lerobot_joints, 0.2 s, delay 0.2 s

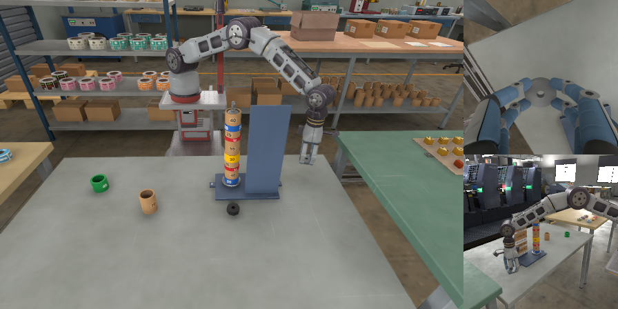R joints -45 61 59 0 60 63, 828 519 792, 1 0 -100, 95 -32 1, 27, tips 20 -21 145, 18 22 146, -18 24 146, -18 -24 146. Torso joints 349. Base. Camera 1618 167 1368, -82 6 -57, 5 100 2
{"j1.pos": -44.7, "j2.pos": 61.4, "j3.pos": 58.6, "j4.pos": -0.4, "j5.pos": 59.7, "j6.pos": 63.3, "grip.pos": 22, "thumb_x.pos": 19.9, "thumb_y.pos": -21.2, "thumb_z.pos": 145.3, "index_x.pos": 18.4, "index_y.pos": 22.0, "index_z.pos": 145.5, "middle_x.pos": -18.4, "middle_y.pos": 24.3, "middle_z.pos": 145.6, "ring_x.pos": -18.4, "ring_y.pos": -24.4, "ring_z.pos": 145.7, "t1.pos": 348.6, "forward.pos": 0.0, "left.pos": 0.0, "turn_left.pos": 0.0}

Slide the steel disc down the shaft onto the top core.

{"j1.pos": -41.1, "j2.pos": 50.3, "j3.pos": 68.9, "j4.pos": -0.4, "j5.pos": 60.7, "j6.pos": 53.5, "grip.pos": 10, "thumb_x.pos": 17.8, "thumb_y.pos": 4.8, "thumb_z.pos": 133.3, "index_x.pos": 18.4, "index_y.pos": -15.0, "index_z.pos": 126.5, "middle_x.pos": -18.4, "middle_y.pos": -14.8, "middle_z.pos": 126.6, "ring_x.pos": -18.4, "ring_y.pos": 14.6, "ring_z.pos": 126.7, "t1.pos": 348.6, "forward.pos": 0.0, "left.pos": 0.1, "turn_left.pos": 0.0}
